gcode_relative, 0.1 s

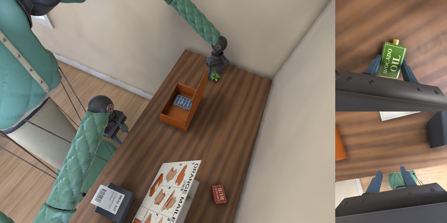R 421 104 1001, 24 1 -97, 6 -100 0, 51. L 631 782 879, 12 -12 -98, -70 -71 0, 53. Base. Camera 748 -140 1801, -22 48 -85, 88 46 3

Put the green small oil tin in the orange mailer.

T1 G91 G1 X-0.4 Y-0.1 Z0.2
T2 G91 G1 X-7.2 Y-12.7 Z19.1 A0.0 B0.0 C1.6 S47.5
